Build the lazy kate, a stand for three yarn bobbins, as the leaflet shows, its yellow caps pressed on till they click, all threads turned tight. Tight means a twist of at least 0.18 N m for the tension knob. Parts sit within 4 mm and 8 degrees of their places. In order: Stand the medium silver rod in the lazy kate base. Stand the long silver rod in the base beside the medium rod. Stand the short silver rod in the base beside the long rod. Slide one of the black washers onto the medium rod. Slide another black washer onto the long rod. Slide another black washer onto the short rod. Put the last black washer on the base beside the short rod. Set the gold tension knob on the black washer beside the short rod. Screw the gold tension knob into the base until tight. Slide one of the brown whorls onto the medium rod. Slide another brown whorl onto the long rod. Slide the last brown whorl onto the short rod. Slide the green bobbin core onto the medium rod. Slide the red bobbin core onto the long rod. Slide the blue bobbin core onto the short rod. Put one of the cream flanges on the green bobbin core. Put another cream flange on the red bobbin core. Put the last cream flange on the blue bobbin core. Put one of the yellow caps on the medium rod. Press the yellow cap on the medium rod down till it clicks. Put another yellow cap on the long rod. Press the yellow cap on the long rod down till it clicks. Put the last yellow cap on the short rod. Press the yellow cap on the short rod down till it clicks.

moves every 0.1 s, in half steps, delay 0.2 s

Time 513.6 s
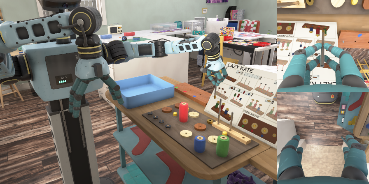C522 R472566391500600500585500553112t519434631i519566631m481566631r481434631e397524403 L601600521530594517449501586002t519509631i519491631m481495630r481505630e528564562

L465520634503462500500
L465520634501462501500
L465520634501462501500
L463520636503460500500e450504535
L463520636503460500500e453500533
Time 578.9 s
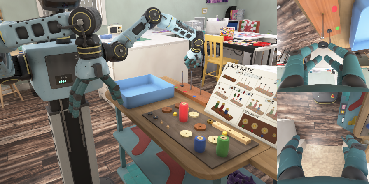C522 R472566391500600500585500553112t519434631i519566631m481566631r481434631e397523403 L585599603496584554400500493022t519519631i519481631m481489628r481512629e519521559

L499498499
hold
hold
hold
hold
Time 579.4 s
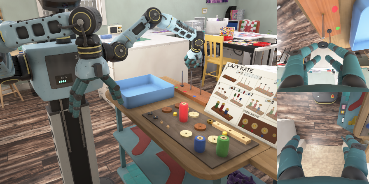C522 R472566391500600500585500553112t519434631i519566631m481566631r481434631e397523403 L586599603496584555400500493022t519519631i519481631m481487629r481514629e519522559

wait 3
L497512500
L496526499
L496532499
L496530501
L496532501
L497542500e517520494
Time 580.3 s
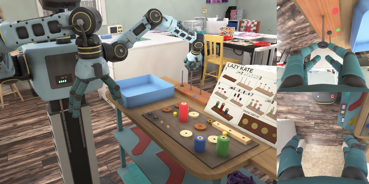C522 R472566391500600500585500553112t519434631i519566631m481566631r481434631e397523403 L585604603496584555400500493022t519519631i519481631m481487629r481514629e520523559

L497562500
L497580500
L497592500
L497596500t499496499i501508497m500501499r500499499
L497590500t499495499i501509497m500502499r500497499
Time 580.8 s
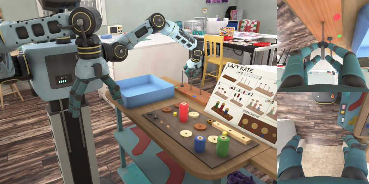C522 R472566391500600500585500553112t519434631i519566631m481566631r481434631e397523403 L585616603496584555400500492022t519519631i519481631m481487629r481514629e523528558

L496582501t500494499i501510496m500503499r500496499
L497564500t500493498i501511496m500504499r500496499
L496546499t500494498i501509497m500503499
L497524500t500498499i500503499m500499500r500501500
Lt500501500i500498500m500496501r500504501
